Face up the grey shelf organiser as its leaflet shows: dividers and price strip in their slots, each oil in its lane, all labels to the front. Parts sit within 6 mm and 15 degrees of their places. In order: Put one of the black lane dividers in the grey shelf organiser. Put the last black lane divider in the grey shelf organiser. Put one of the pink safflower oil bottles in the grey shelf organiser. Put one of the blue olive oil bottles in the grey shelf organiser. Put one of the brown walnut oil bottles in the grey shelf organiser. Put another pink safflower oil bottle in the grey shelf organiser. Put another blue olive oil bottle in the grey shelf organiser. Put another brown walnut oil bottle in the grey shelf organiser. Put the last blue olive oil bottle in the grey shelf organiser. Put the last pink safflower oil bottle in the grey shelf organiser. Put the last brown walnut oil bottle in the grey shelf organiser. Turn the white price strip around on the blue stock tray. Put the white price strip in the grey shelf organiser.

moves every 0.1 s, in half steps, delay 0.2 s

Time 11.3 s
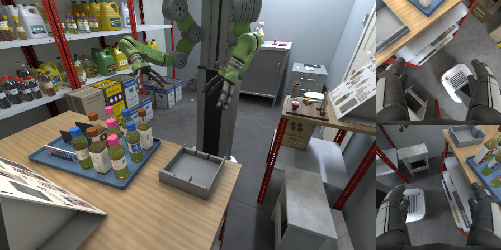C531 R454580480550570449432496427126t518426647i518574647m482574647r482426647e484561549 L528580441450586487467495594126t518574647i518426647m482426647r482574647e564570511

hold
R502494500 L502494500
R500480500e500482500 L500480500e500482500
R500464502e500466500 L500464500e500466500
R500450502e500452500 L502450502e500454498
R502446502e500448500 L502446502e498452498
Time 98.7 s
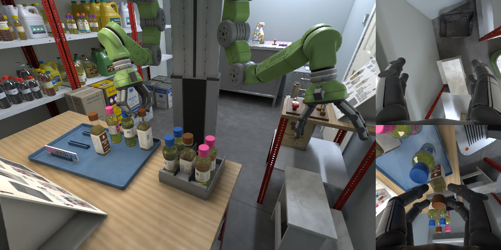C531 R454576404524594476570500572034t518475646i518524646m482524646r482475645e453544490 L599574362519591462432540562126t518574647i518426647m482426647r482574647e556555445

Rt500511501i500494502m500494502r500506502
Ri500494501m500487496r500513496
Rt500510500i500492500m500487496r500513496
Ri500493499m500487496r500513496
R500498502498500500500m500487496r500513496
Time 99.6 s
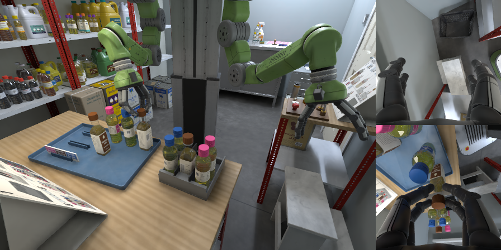C531 R454576404524594476570500572014t518486647i518515647m482520646r482479646e453544490 L599574362519591462432540562126t518574647i518426647m482426647r482574647e556555445

hold
R500482502
R504464502500502500500e497492494
R514444504500512500500e497488492
R526432503500522500500e496478498 Le500500502
R538434500500532500500
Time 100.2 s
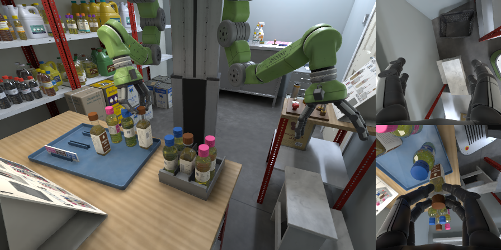C531 R455572404524594476571500570014t518486647i518515647m482520646r482479646e453542489 L599574362519591462432540562126t518574647i518426647m482426647r482574647e556555445

R546446499500536500500
R553458498500538500500
R555468498500538498500
R555476496498538498500
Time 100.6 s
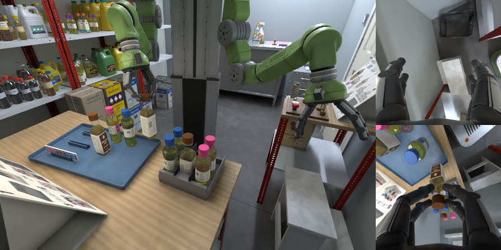C531 R463559403517594471585501552014t518486647i518515647m482520646r482479646e452537489 L599574362519591462432540562126t518574647i518426647m482426647r482574647e556555445

R553480496498538498500
R553484496500538498500
R553488494500538498500
R553492494498538500500
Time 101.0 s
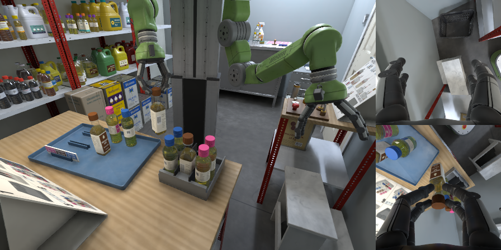C531 R474555402508594467596501526014t518486647i518515647m482520646r482479646e451534486 L599574362519591462432540562126t518574647i518426647m482426647r482574647e556555445

R553492492498538500500
R553494492498538498500e522490464
R553496490500538498500e529496459
R552498488500538498500e533494457
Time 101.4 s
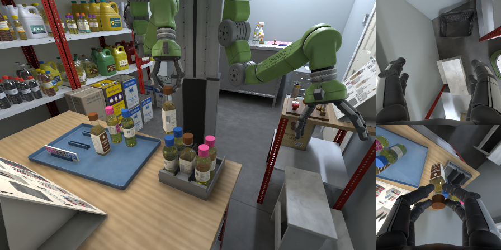C531 R485553400499594466600501499014t518486647i518515647m482520646r482479646e454531480 L599574362519591462432540562126t518574647i518426647m482426647r482574647e556555445

R552498486498538498500e537490456
R552498482498538500500e541486456 Le500500500
R551498477498538500500e545480455 Le500504500
R549498471498538498500
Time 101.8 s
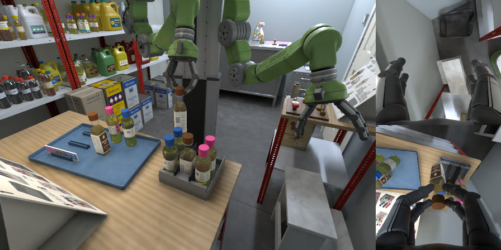C531 R496554397490594467596500471014t518486647i518515647m482520646r482479646e462529470 L599574362519591462432540562126t518574647i518426647m482426647r482574647e556555445

R546500465498538498500
R537500454498538498500
R527502443498536498500
R511506435498534498500
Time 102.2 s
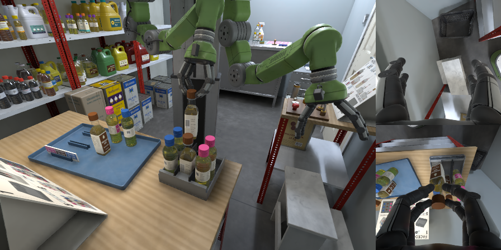C531 R507554388480594472582501443014t518486647i518515647m482520646r482479646e473523460 L599574362519591462432540562126t518574647i518426647m482426647r482574647e556555445

R499510436498530498500
R493516451498518500500
R493518471498508500500
R493512489
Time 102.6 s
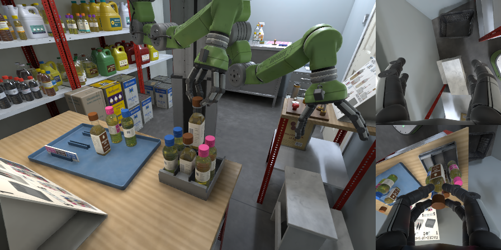C531 R509556376475594477569501427014t518486647i518515647m482520646r482479646e479519448 L599574362519591462432540562126t518574647i518426647m482426647r482574647e556555445

hold
hold
hold
R498504500498500498500
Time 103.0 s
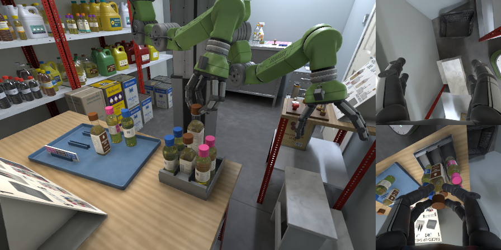C531 R508558373474594477567500426014t518486647i518515647m482520646r482479646e479520448 L599574362519591462432540562126t518574647i518426647m482426647r482574647e556555446

R498510500
R496518500
R496522500
R494528497500498500500
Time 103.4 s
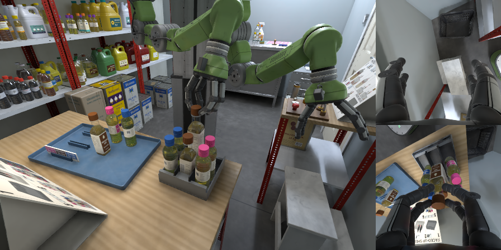C531 R508560373475594476567499426014t518486647i518515647m482520646r482479646e479521448 L599574362519591462432540562126t518574647i518426647m482426647r482574647e556555445

R494532495
R494536495
R496536498
R498534502
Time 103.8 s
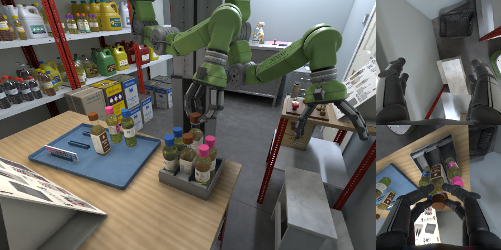C531 R507567372475594477568500427014t518486647i518515647m482520646r482479646e478524448 L599574362519591462432540562126t518574647i518426647m482426647r482574647e556555445

R498532504
R498524504
R498516504
hold
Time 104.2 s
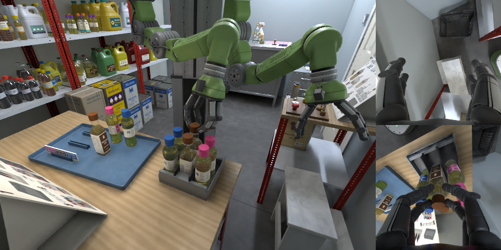C531 R507574371475594477568500427014t518486647i518515647m482520646r482479646e478527448 L599574362519591462432540562126t518574647i518426647m482426647r482574647e556555445

hold
hold
Rt500492500i500508500m500506500r500494500
Rm500508500r500492500
hold
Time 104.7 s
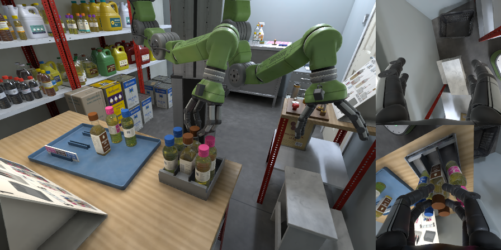C531 R507576371475594476568499427014t518485647i518515646m482520646r482479646e478528448 L599574362519591462432540562126t518574647i518426647m482426647r482574647e556555445

R498500502m500505500r500495500
Rt500499500m500501500r500500501
Rm500499500
Rr500502501
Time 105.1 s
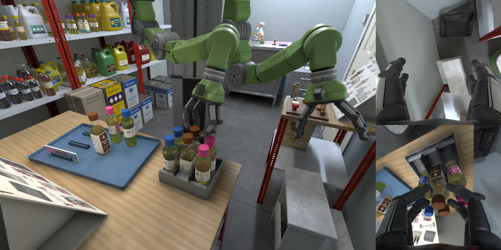C531 R507576371475594476568499427029t518478647i518523647m482528646r482472646e478528448 L599574362519591462432540562126t518574647i518426647m482426647r482574647e556555445

hold
hold
R495484506t500493500i500507500m500503500r500497500
R489468509t500488500i500512500m500508500r500492500
R466454518498494500500r500492500
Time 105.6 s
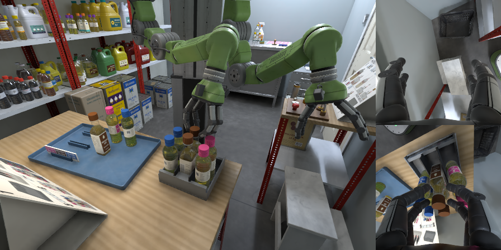C531 R507575371475594476568499427033t518476647i518524647m482527646r482473647e477527448 L599574362519591462432540562126t518574647i518426647m482426647r482574647e556555445

R442452532496486500500
R419458543494478499500
R406470550492472501500
R402484551489466505500
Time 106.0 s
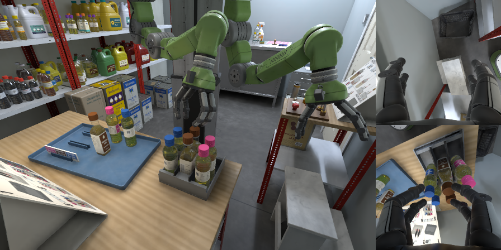C531 R497566377479593471575497433053t518465647i518535647m482534646r482466647e469529457 L599574362519591462432540562126t518574647i518426647m482426647r482574647e556555445

R404492550489464507500
R406496548489464507500e444538590 Le498500498
R406500546489464507500
R406502548487466509500
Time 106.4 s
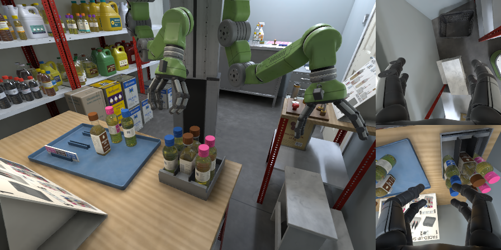C531 R477563386485590459589494455053t518465647i518535647m482534646r482465647e455536476 L599574362519591462432540562126t518574647i518426647m482426647r482574647e556555445

R406502550487466511500
R402504551487468511500
R402508551487470511500e511522598 Le500498500
R412512547487476509500e532530576 Le500496500
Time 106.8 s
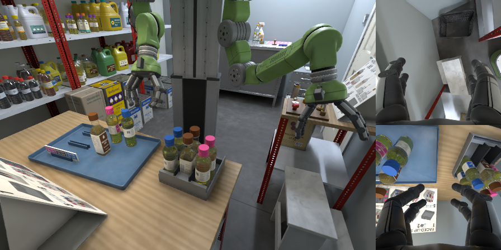C531 R457564396492585448598496479053t518465647i518535647m482534646r482465647e449541498 L599574362519591462432540562126t518574647i518426647m482426647r482574647e556555445

R427514540491484507500
R449518526495492506500
R468520515498496504500
R485514506
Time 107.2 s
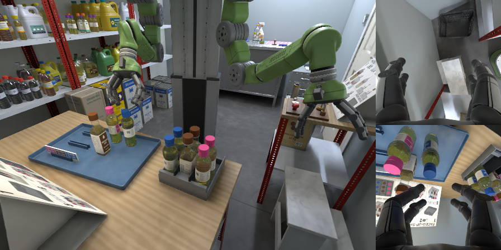C531 R442566404496581441600499492054t518465647i518535647m482534646r482465647e457544511 L599574362519591462432540562126t518574647i518426647m482426647r482574647e556555445

hold
hold
hold
R500514502t500506500i500494500m500495501r500506500
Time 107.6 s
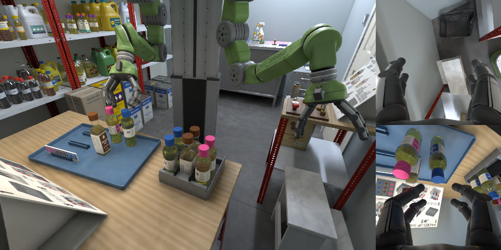C531 R440568404496581441600500493054t518465647i518535647m482534646r482465647e458544512 L599574362519591462432540562126t518574647i518426647m482426647r482574647e556555445

R500528502t500511500i500489500m500489501r500511500
R498534502t500512500i500488500m500488500r500512500
R498530502t500513500i500488500m500487500r500513500
R500520502t500513500i500488500m500487500r500513500
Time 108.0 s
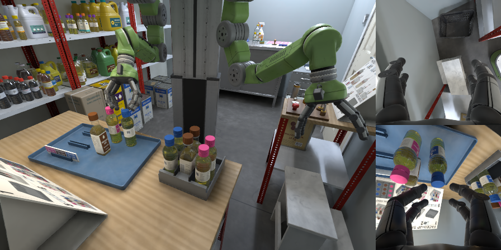C531 R440573404496581441600500493035t518475647i518526647m482526647r482474647e458545513 L599574362519591462432540562126t518574647i518426647m482426647r482574647e556555445

Rt500511500i500488500m500488500r500512500
Rt500507497i500488496m500490496r500510496
Rt500515492i500475488m500482490r500518490
Rt500522487i500466481m500476484r500524484
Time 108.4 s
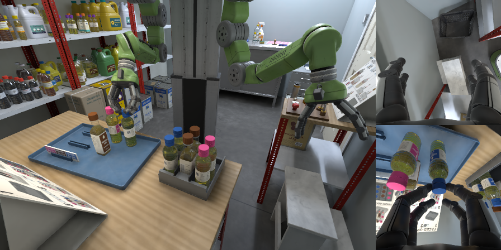C531 R440575404496581441600500493023t518482648i518521648m482512646r482488646e459545514 L599574362519591462432540562126t518574647i518426647m482426647r482574647e556555445

Rt500523488i500468483m500481489r500519489
Rt500527487i500465482m500480489r500520489
hold
Rt500526488
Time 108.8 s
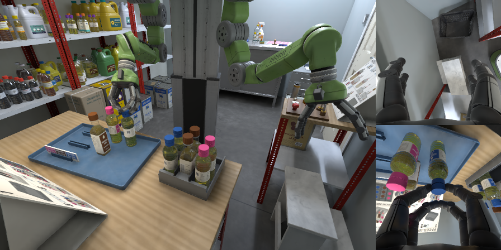C531 R440575404496581441600500493021t518482646i518519646m482505642r482495642e459545514 L599574362519591462432540562126t518574647i518426647m482426647r482574647e556555445

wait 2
R500482500
R504464498500502500500
R521442492500512500500
R538432488500524500500
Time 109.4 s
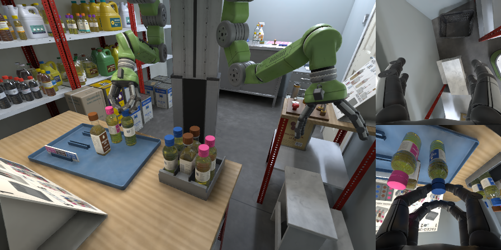C531 R441572404495581441600500492021t518482646i518519646m482505642r482495642e458545513 L599574362519591462432540562126t518574647i518426647m482426647r482574647e556555445

R552440482500534500500
R559456478500538500500e457500431
R563470477500540498500e477502419
R561480477500540498500 Le500502500
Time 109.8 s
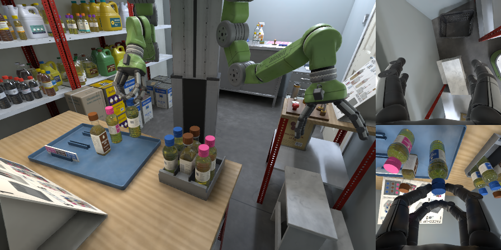C531 R450561400482581444596501471021t518482646i518519646m482505642r482495642e448544503 L599574362519591462432540562126t518574647i518426647m482426647r482574647e556555445

R559488478500540498500
R559492480500540500500
R558494482500540500500
R558496482500540498500
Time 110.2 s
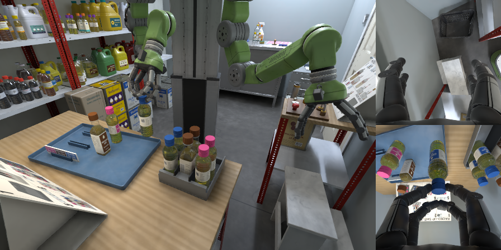C531 R462558395467581451583501444021t518482646i518519646m482505642r482495642e450543486 L599574362519591462432540562126t518574647i518426647m482426647r482574647e556555445

R559498480498540498500
R561498481498540498500
R565498479500540498500
R569498476500538498500e562438434 Le502500500
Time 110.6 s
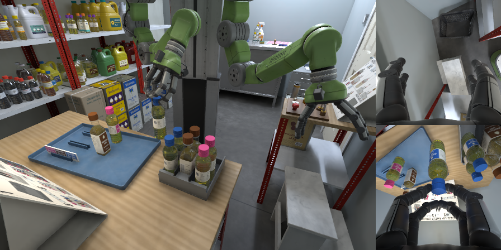C531 R475558391454580462564500423021t518482646i518519646m482505642r482495642e461537472 L599574362519591462432540562126t518574647i518426647m482426647r482574647e556555445

R571498476498536498500e561428438 Le500502500
R569500477498530498500e559432444 Le500502500
R556500484500520498500
R539500490500508498500
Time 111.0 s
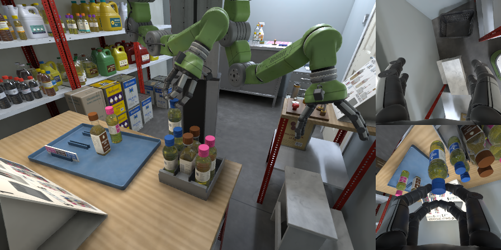C531 R489557386446580475541500409021t518482646i518519646m482505642r482495642e474523459 L599574362519591462432540562126t518574647i518426647m482426647r482574647e556555445

R518500498
R504498502
hold
hold
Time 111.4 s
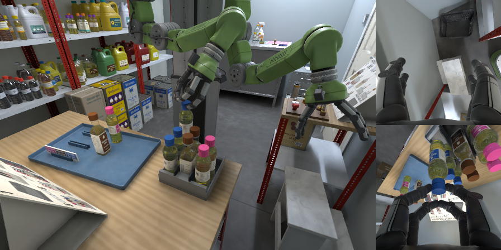C531 R495558384445580478538500407021t518482646i518519646m482505642r482495642e478520455 L599574362519591462432540562126t518574647i518426647m482426647r482574647e556555445

R498506500
R498512498e500498500 Le500502498
R498518500498500500500e498500502
R496522502e496506504
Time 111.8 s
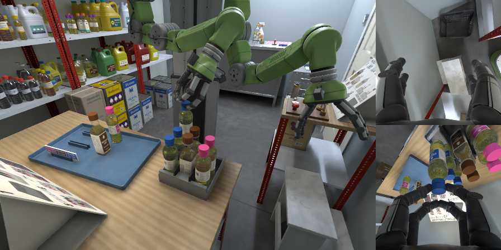C531 R495559384445581478538500408021t518482646i518519646m482505642r482495642e478520455 L599574362519591462432540562126t518574647i518426647m482426647r482574647e556555445

R496528500496500498500e498512502
R494534495
R496538496
R498538498500500500500
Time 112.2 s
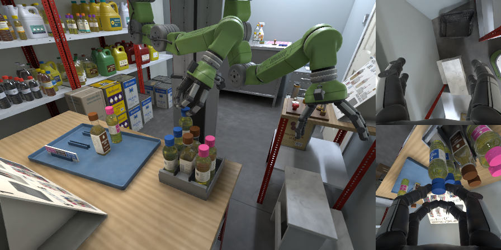C531 R494565383446581476538498407021t518482646i518519646m482505642r482495642e477522455 L599574362519591462432540562126t518574647i518426647m482426647r482574647e556556445

R498536502
R500532502
R500522504
R498514504
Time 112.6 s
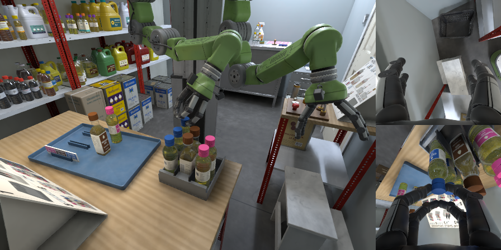C531 R494573382445580477538499407021t518482646i518519646m482505642r482495642e477525455 L599574362519591462432540562126t518574647i518426647m482426647r482574647e556556445

R498506504
R498502502
hold
hold
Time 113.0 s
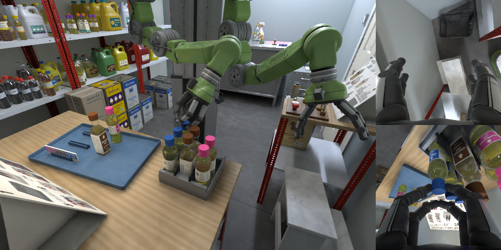C531 R494575382446581476538498407021t518482646i518519646m482505642r482495642e477526455 L599574362519591462432540562126t518574647i518426647m482426647r482574647e556556445

Rt500513495i499481493m500490495r500510495
R498500504t501500500i500499500m500499500r500501500
Rt500499500i500501500m500501500r500499500
Rt500499500i500501500m500501500r500499500
R498500502t500498500i500501500m500501500r500499500
Rt500498500i500502500m500502500r500498500
Rt500492500i500507500m500513502r500487502
Rt500494500m500515503r500485503
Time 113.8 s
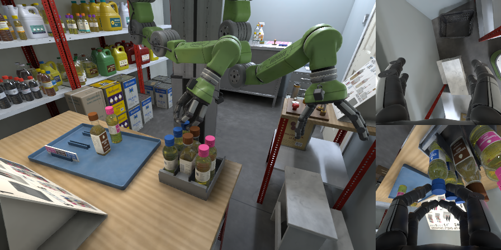C531 R494575382446581476538498407027t518479647i518522647m482508643r482492642e477526455 L599574362519591462432540562126t518574647i518426647m482426647r482574647e556556445

Rt500497500i500503500m500514503r500486503
Ri500499500m500508502r500492502
R493488505t500495499i500503499m500510501r500490501
R487476509t500491500i500508500m500512501r500488501
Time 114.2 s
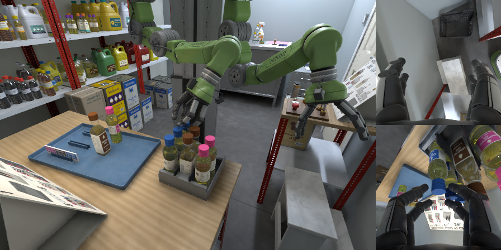C531 R494575382446581476538498407038t518474647i518527647m482523646r482477646e477526455 L599574362519591462432540562126t518574647i518426647m482426647r482574647e556556445

R466472520500496498500
R440474534502494498500i500505500
R419480543504488496500
R408488548507484495500e432530567 Le500498498
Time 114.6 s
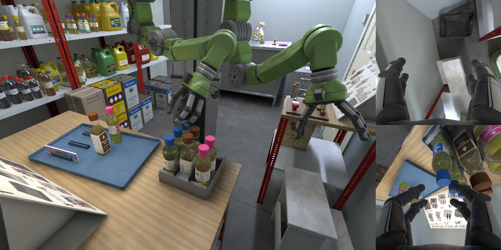C531 R487570386447581475540498408053t518465647i518534647m482534647r482466647e471526461 L599574362519591462432540562126t518574647i518426647m482426647r482574647e556556445

R402496551509480495500e431534575
R402500551509478495500e435528579 Le500500498
R404500550509476495500e440518584 Le500498500
R404498550507476493500e450514589 Le500496502
